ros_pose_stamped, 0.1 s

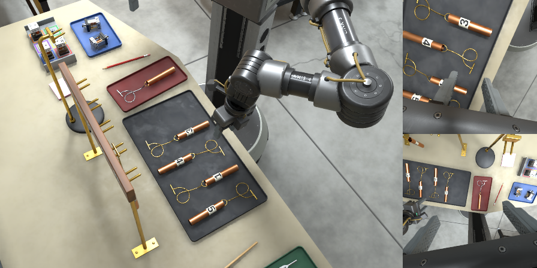R 456 -34 486, 0 0 -100, 0 -100 0, 110. L 391 260 120, 7 -14 -99, -95 29 -11, 44. Base. Camera 937 528 1080, -44 -28 -85, -59 81 4
right_pose: {position: {x: 0.4563, y: -0.0340, z: 0.4862}, orientation: {x: 1.000, y: 0.001, z: 0.000, w: 0.000}}
right_gripper: {position: 0.1100}
left_pose: {position: {x: 0.3907, y: 0.2596, z: 0.1201}, orientation: {x: 0.592, y: -0.802, z: 0.078, w: 0.015}}
left_gripper: {position: 0.0438}
base: {forward: 0.0000, left: 0.0000, turn_left: 0.000}

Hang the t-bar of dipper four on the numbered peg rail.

right_pose: {position: {x: 0.4567, y: -0.0342, z: 0.4857}, orientation: {x: 1.000, y: 0.001, z: 0.000, w: 0.000}}
left_pose: {position: {x: 0.3883, y: 0.2586, z: 0.0830}, orientation: {x: 0.544, y: -0.839, z: 0.022, w: 0.003}}
base: {forward: 0.0001, left: 0.0000, turn_left: 0.000}
